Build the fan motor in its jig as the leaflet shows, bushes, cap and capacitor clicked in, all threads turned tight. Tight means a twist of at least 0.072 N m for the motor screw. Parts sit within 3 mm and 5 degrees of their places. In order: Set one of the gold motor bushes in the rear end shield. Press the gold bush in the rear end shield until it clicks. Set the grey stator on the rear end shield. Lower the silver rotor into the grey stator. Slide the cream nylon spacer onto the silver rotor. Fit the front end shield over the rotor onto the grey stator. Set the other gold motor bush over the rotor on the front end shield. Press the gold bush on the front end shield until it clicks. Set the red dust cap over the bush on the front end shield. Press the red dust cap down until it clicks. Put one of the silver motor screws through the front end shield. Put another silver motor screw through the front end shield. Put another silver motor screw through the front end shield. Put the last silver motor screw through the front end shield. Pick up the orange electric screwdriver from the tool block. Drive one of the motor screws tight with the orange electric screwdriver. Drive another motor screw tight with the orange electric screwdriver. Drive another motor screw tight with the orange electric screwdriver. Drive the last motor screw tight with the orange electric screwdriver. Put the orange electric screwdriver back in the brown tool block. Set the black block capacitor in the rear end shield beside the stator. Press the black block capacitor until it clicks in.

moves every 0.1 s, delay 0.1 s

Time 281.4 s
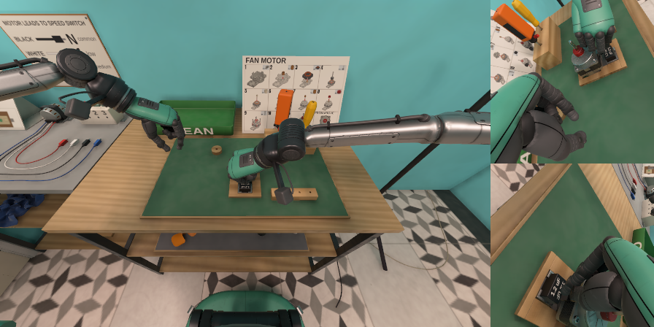C547 R501599326508595531400508504000t507547623i518543623m506544570r490541563l479539557e599528288 L452576337500600500403500475007t515469625i516438626m507456574r490460566l478461560e382525264 E500539

Rt506495502i500508502m500500503r500500502
Ri500508502
Ri500508502r500500501
Ri500508502
Ri500508502
Rt505495502i500508502
Rl500499501
Rt504495502i500508502
Ri501508502
Ri501508502
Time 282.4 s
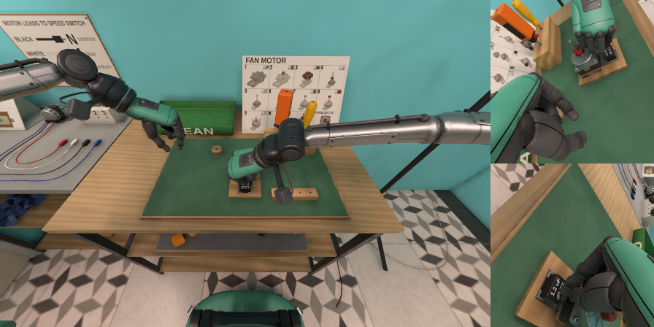C547 R501599326508595531400507504000t508545623i520544623m506544574r490540566l478539560e598528288 L452576337500600500403500475007t515469625i516438626m507456574r490460566l478461560e382525263 E500539

Ri501508502
hold
hold
Rt503496501
hold
hold
Ri501508502
Ri501508502
Ri501508502
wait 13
Rt502497501
hold
hold
hold
hold
hold
hold
Rt502499501i500505501
Ri500505501
Ri500505501
Rt502500500i500505501
